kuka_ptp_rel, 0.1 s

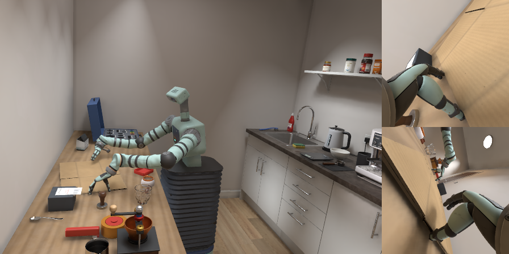R joints 55 20 4 53 109 -86 -76, 670 -134 34, 46 46 -76, -5 87 50, 64, tips 11 -2 104, 18 74 105, 3 74 105. L joints 64 64 -60 90 63 -72 80, 624 320 9, 2 8 -100, -98 -18 -3, 81, tips 11 11 103, 17 -89 104, 3 -89 105. Torso joints 197. Base. Camera 644 1804 733, -32 -92 -21, -95 31 9

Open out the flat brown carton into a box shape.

R: PTP_REL {A1 -0.15, A2 -0.25, A3 -0.31, A4 1.07, A5 -0.47, A6 0.38, A7 0.84}
R: GRIP(49.9)
R: SET_thumb({thumb_x 0.6, thumb_y 1.4, thumb_z -0.8})
